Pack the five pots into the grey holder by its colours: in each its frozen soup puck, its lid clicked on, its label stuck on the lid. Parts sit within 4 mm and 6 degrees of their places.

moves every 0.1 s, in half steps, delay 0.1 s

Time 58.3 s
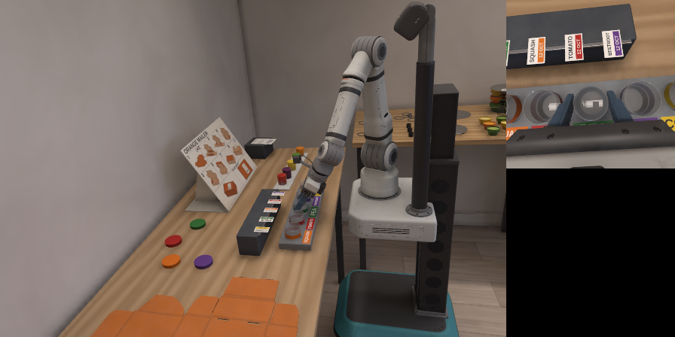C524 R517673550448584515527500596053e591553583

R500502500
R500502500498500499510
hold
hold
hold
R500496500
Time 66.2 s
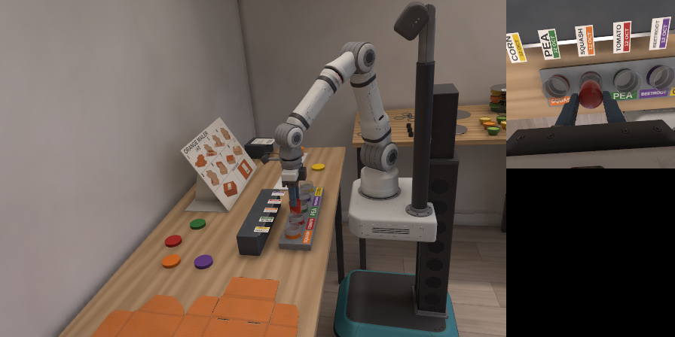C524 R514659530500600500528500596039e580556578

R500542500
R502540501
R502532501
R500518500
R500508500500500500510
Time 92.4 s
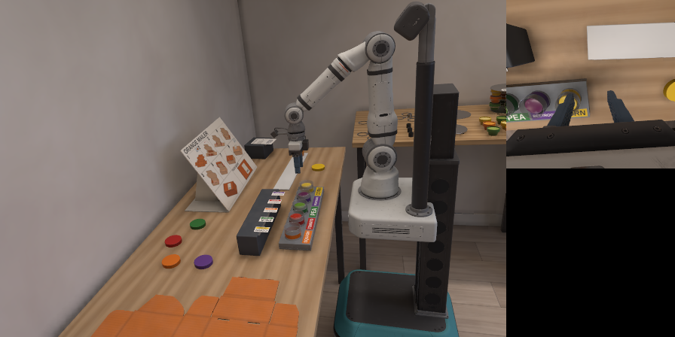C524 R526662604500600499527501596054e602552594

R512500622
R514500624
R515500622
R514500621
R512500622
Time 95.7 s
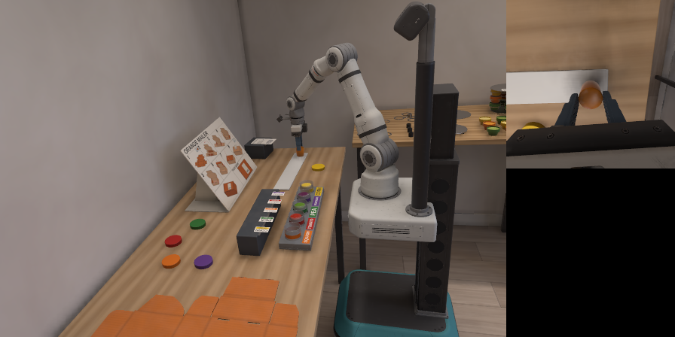C524 R536674692500600500527500596039e578562631

hold
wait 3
R500482500
R500460500
R498426499
R498404490
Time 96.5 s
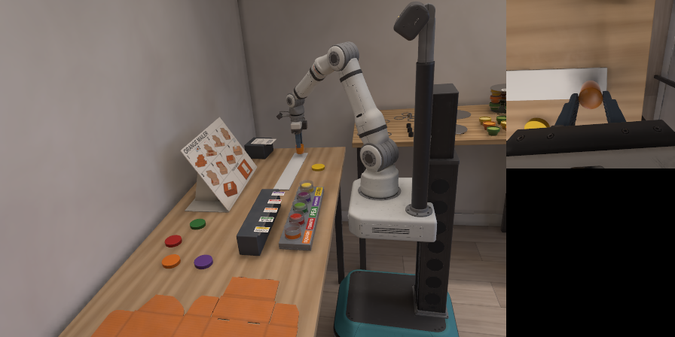C524 R536669692500600500527500596039e579561629

R494410464
R490434431
R484466403
R483488387
R482498381
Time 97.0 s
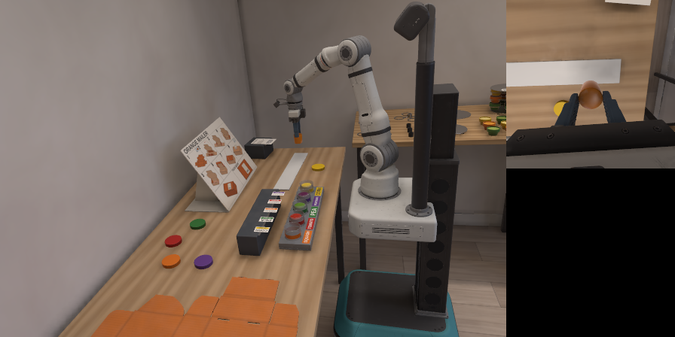C524 R533652677500600500527500596039e586555614

R482498381
R481500382
R481500382
R481500382
R482500381
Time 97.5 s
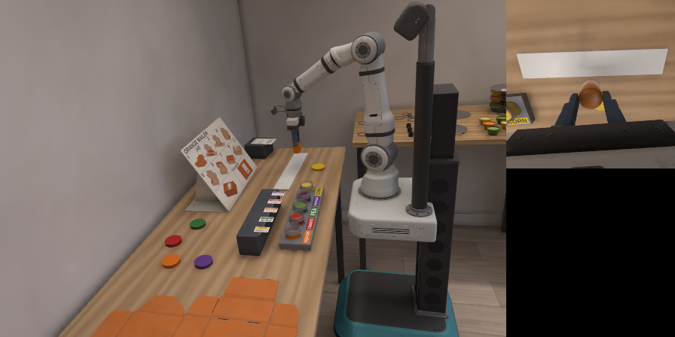C524 R529652646500600501527499596039e595552600

R482500381
R482500381
R481500380
R479500381
R481500380
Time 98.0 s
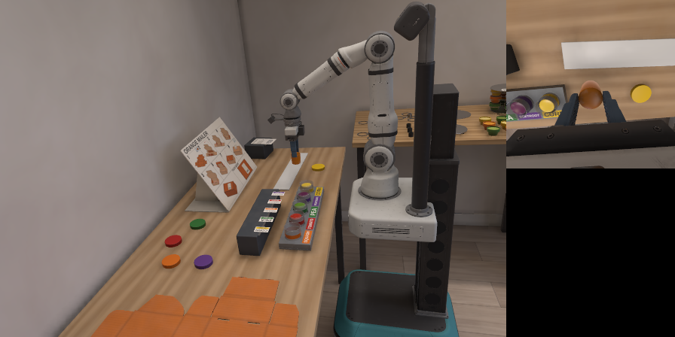C524 R524652616500600501527499596039e603552594

R481500380
R481500380
R479500381
R481502380
R481502380
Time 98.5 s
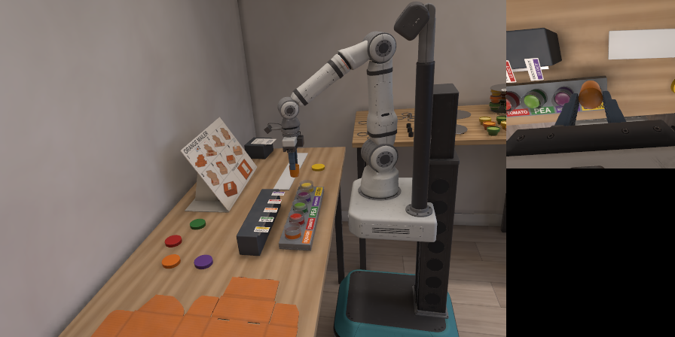C524 R520652585500600501527499596039e602552594

R481500380
R481500380
R481500380
R479502378
R479502378
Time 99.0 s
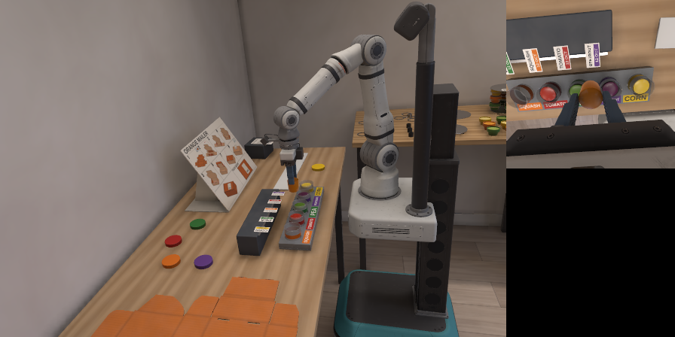C524 R515652555500600501527499596039e592553590

R481502380
R481500380
R479502381
R480510384
R483518395
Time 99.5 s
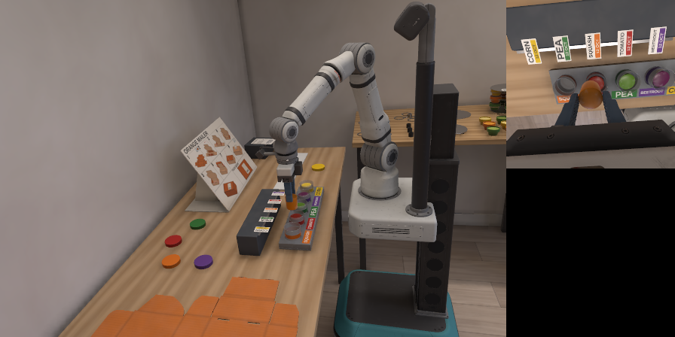C524 R511653525500600501527499596039e579556577

R488528427
R492532462
R495522488
R498508496
hold
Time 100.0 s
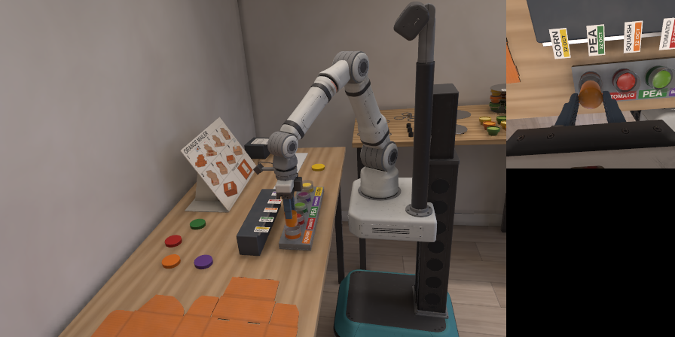C524 R509658512500600500527500596039e572561567

hold
R500512500
R502524501
R502538501
R500542500
R500540500
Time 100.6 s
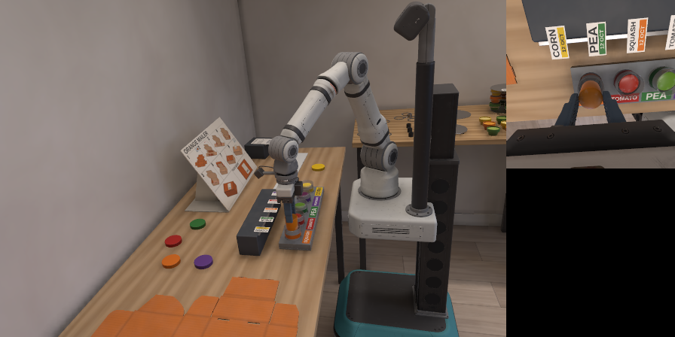C524 R509662512500600500527500596039e570562566

R500530500
R502518501
R502508501500500500510
R500502500500500500507
hold
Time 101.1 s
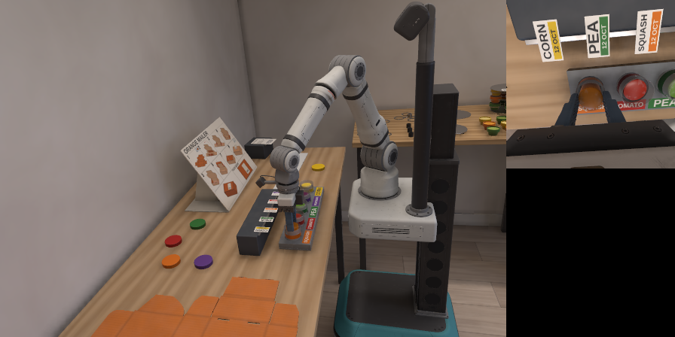C524 R509670512500600500527500596039e568563564

hold
hold
hold
R499486502
R495470503
R472460515
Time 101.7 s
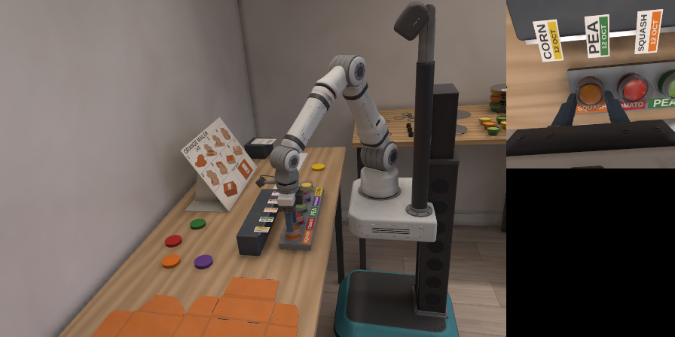C524 R509669512500600500527500596046e568563564

R444466529500500500529
R419480541
R406492550
R401498553
R401500553
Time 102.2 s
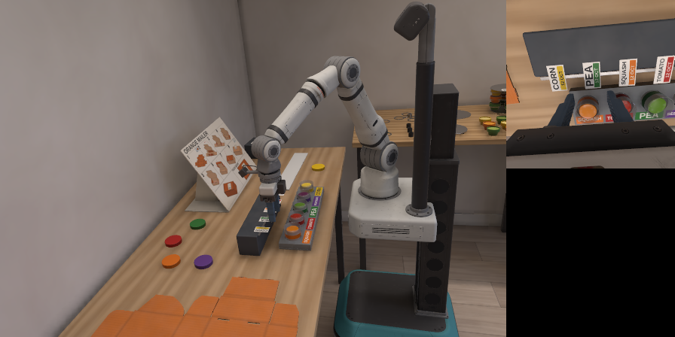C524 R494662520500600500527500596057e563564567

R401502553
R401502553
R400500552
R400500552
R401500553
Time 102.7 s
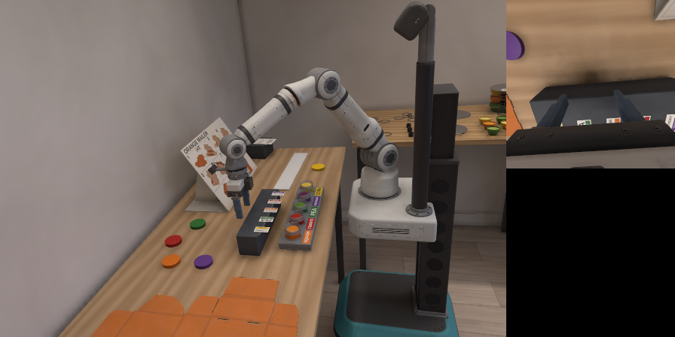C524 R468662533501600500527500596075e547573569

R401502553
R402500551
R402502551
R401502553
R404506550
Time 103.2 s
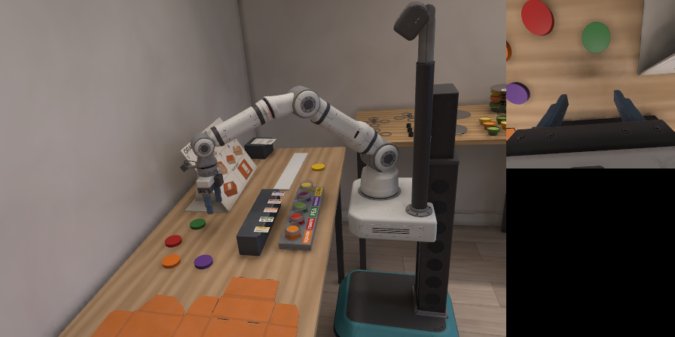C524 R442662546501600500527500596075e529588573

R421522541
R443542531
R467556517
R484562507
R496554502
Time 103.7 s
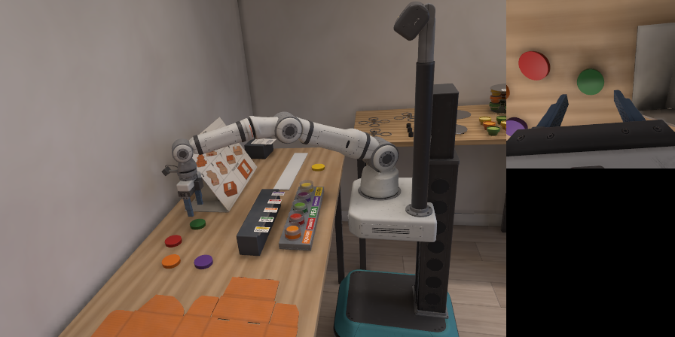C524 R424670556501600500527500596075e514608576

R500542500
R500522500
hold
hold
hold
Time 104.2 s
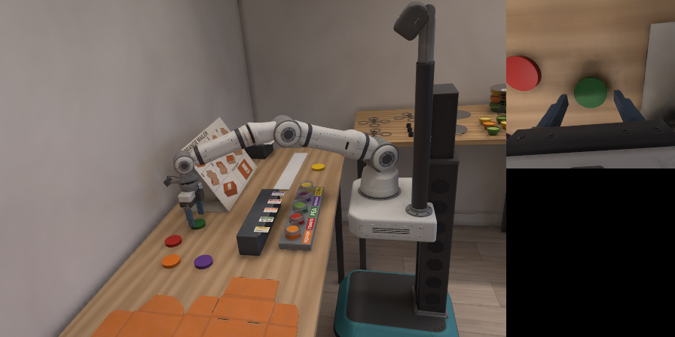C524 R423679556500600500527500596075e513611576

hold
R500510500
R500522500
R500530500
R500526500
R500516500
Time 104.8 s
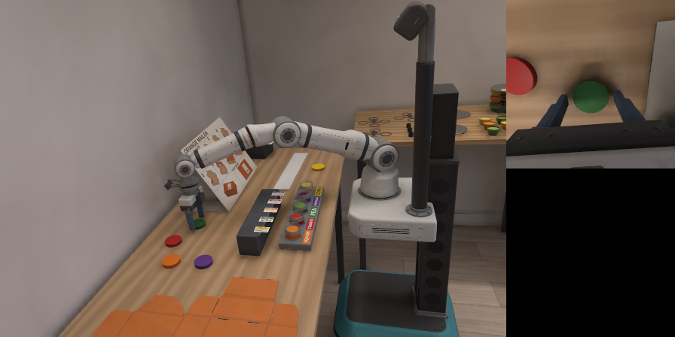C524 R423683556500600500527500596075e513611575

hold
hold
R500498500500500500481
hold
hold
hold
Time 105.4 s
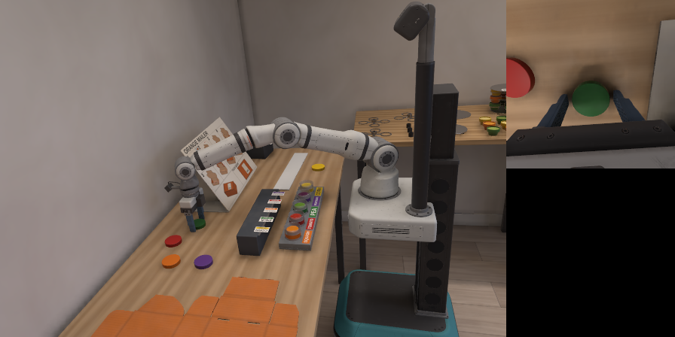C524 R423685556500600500527500596069e513612575

hold
hold
hold
R500500500500500500496
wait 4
R502484501
R502464501
R500432500
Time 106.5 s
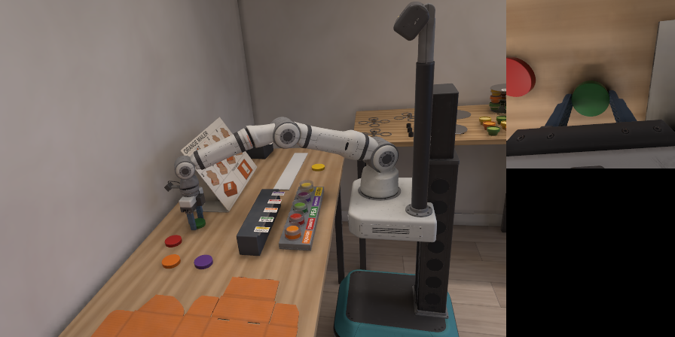C524 R423684556500600500527500596058e513612575

R504414498
R522410495
R546420489
R574448483
R596478479
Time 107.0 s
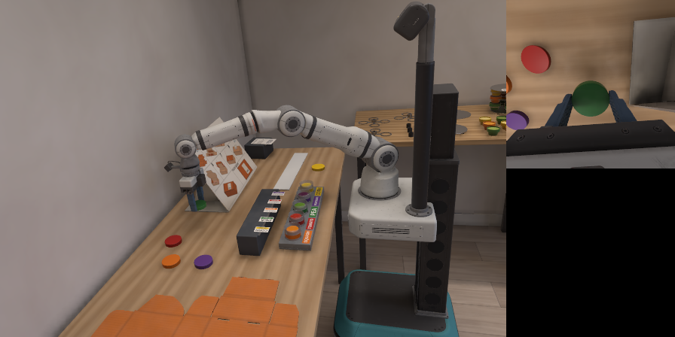C524 R429663555500600500527500596058e518602576

R607494478
R610496477
R610500480
R611500483
R611498489
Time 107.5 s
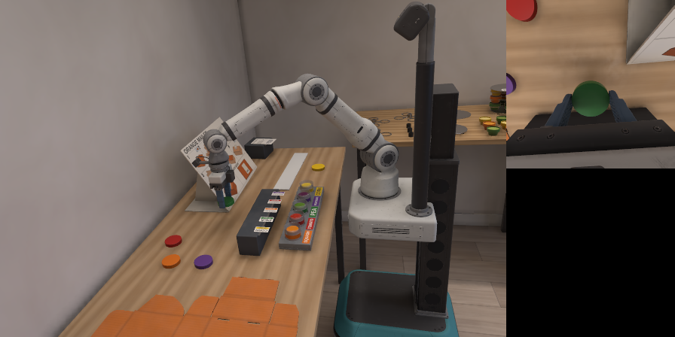C524 R457662550500600500527500596058e539577575

R611498491
R612500494
R609500497
R609498500
R610498503
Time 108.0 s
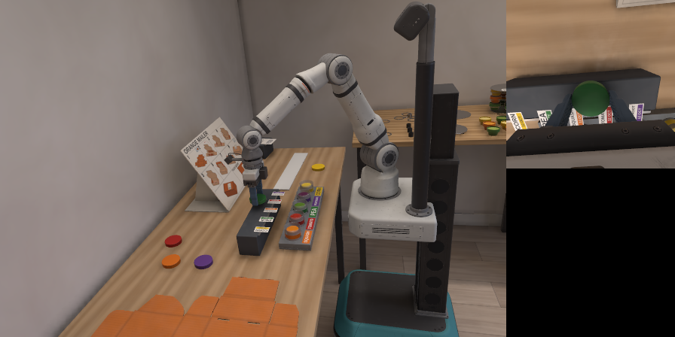C524 R486662548500600500527500596058e560563578

R611498504
R610500503
R602508502500500500500
R592518502
R561526502
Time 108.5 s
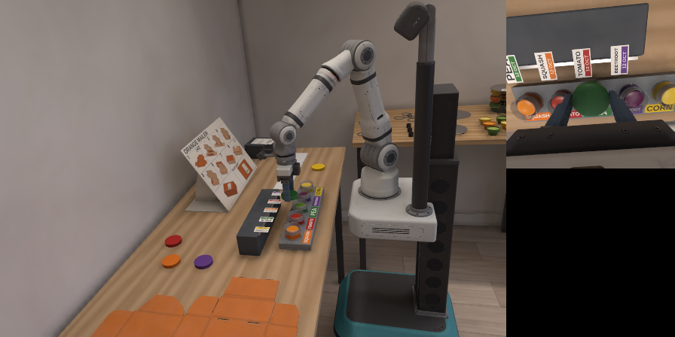C524 R513663549499600500527500596058e581555583

R530528502
R507520501
hold
R500500500
hold
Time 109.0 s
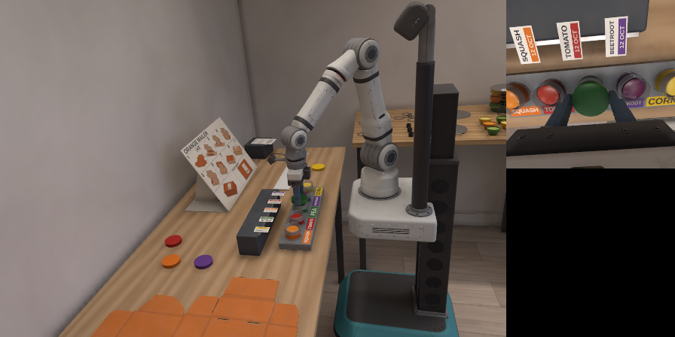C524 R520668549500600500527500596058e585554584

R500502500500500500490
R500506500
R500514500
R498518499
R499518502
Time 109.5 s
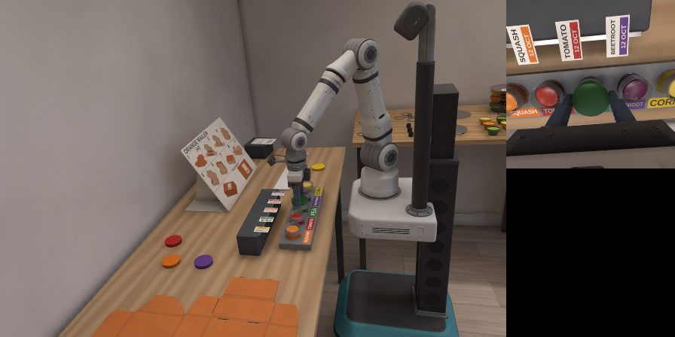C524 R519670549500600500527500596058e584554584

R500516500
R500518500
R500522500
R500528500
hold
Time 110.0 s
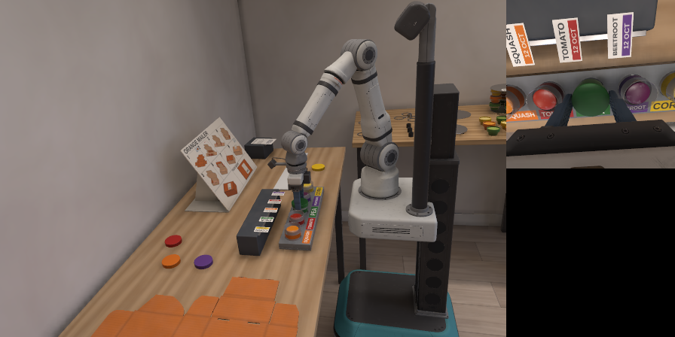C524 R519672549499600500527500596058e582554583

hold
R500516500
R500506500
R500494500
R500486500
R500484500
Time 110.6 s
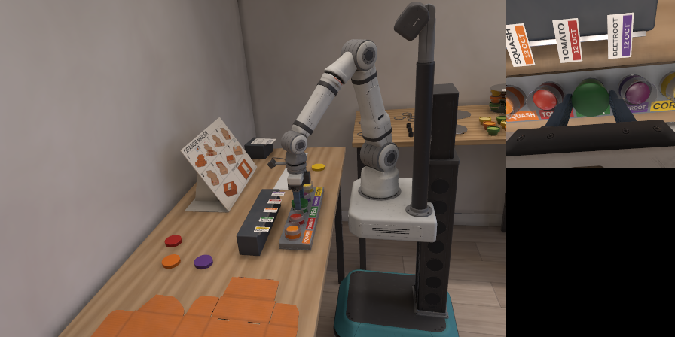C524 R519672549500600500527500596058e583555583

hold
hold
hold
R502506501
R502512501
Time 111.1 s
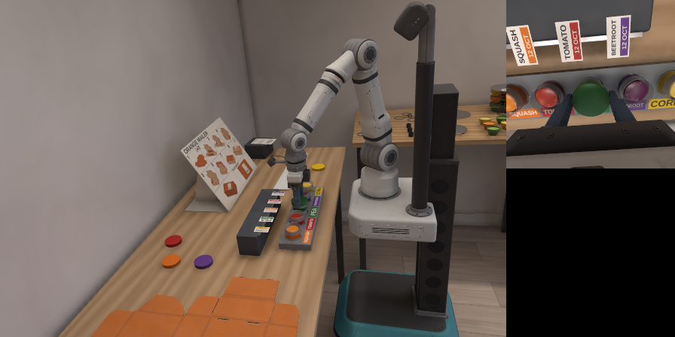C524 R519670549500600500527500596058e584554584

R500512500
R500506500500500500510
R500502500500500500508
hold
hold
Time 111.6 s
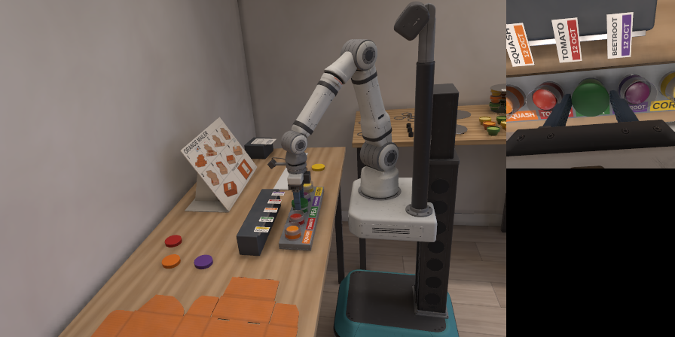C524 R519672549500600500527500596066e582555583

hold
hold
R500484500
R502468504
R509454526
R518452554500500500509
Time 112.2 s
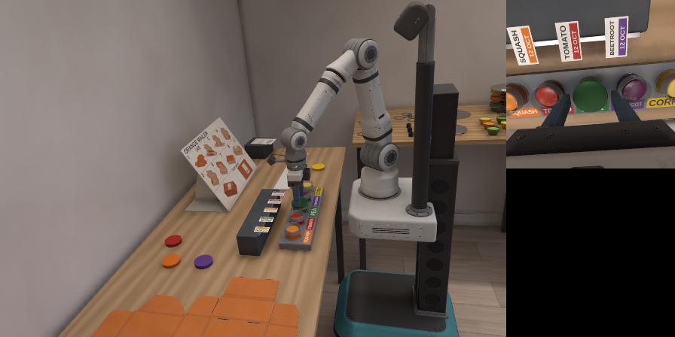C524 R520667550500600500527500596066e584554584

R526466581
R530486598
R534498606
R534500609
R536500610
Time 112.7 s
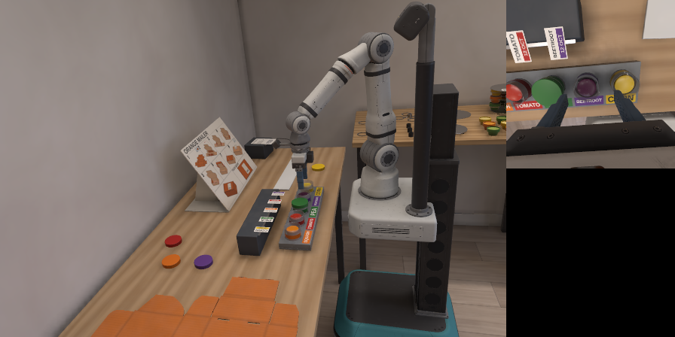C524 R527662572500600499527501596075e599552593

R536500610
R534500609
R534500609
R534500609
R536502610
